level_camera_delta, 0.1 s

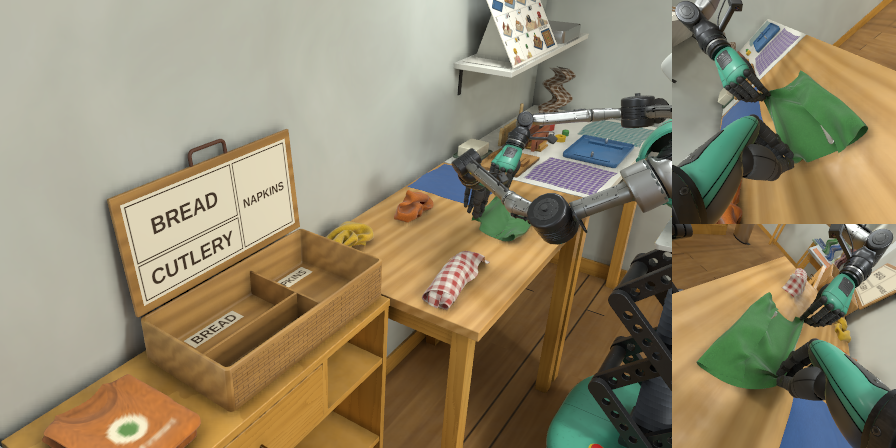R 537 852 1857, -5 100 3, -57 0 -82, 0, tips 15 49 123, 20 61 126, 4 59 125, -13 52 122, -28 55 110. L 416 852 1692, -4 100 3, -59 0 -81, 0, tips 15 -39 125, 20 -51 126, 4 -47 126, -13 -47 122, -27 -49 109. Base. Camera 1712, 0 46 89, 100 0 0

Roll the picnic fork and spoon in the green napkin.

R512487491502502504500t502517492i499485495m501494498r500500500l500500500 L513488491502498504501t503476490i499515494m501506497r500499500l499499500
